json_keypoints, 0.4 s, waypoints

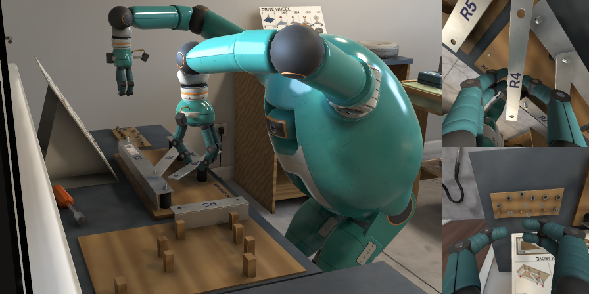R 469 -439 132, 0 0 -100, 2 100 0, 20, tips 0 -19 129, 12 18 130, -12 18 130. L 430 128 90, -2 1 -100, 68 -73 -2, 20, tips 0 19 145, 12 -18 147, -12 -19 146. Base. Camera 830 1262 504, -36 -88 -30, -93 37 1
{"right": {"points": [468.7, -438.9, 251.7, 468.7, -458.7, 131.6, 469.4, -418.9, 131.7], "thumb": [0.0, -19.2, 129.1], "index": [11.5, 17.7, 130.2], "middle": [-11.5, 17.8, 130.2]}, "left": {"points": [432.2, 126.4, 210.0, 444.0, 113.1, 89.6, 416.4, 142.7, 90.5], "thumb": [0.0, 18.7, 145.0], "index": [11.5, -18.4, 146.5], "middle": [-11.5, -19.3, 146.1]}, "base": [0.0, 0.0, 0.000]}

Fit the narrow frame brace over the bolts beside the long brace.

{"right": {"points": [468.4, -438.5, 251.6, 468.5, -458.1, 131.6, 469.2, -418.4, 131.7], "thumb": [0.0, -19.6, 129.4], "index": [11.5, 18.0, 130.2], "middle": [-11.5, 18.1, 130.3]}, "left": {"points": [431.4, 122.5, 200.0, 438.0, 114.2, 79.8, 420.5, 132.8, 80.3], "thumb": [0.0, 9.1, 141.6], "index": [11.5, -9.7, 143.6], "middle": [-11.5, -13.3, 144.4]}, "base": [0.0, -0.2, 0.000]}
